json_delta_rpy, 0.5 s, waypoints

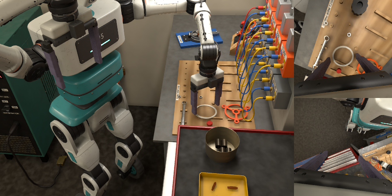R 330 -230 450, 0 0 -100, 0 100 0, 128. L 483 228 42, 6 -7 -100, 40 92 -4, 105. Base. Camera 944 -629 954, -51 55 -66, 77 63 -7

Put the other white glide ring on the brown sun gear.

{"right": {"position": {"x": 0.1, "y": 0.0, "z": 0.0}}, "left": {"position": {"x": 0.4, "y": -1.8, "z": -17.2}, "rotation": {"roll": -0.1, "pitch": -0.5, "yaw": 0.0}, "grip": 0.65}}
